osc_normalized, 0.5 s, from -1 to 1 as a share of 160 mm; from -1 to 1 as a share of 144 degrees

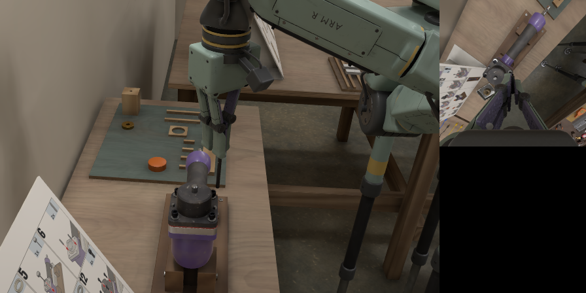R 649 139 268, 0 0 -100, -95 -31 0, 4. Camera 898 758 666, -32 -79 -52, -94 34 6

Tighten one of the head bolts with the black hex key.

[0.049, 0.007, -0.043, 0.000, 0.000, 0.000, 1.00]
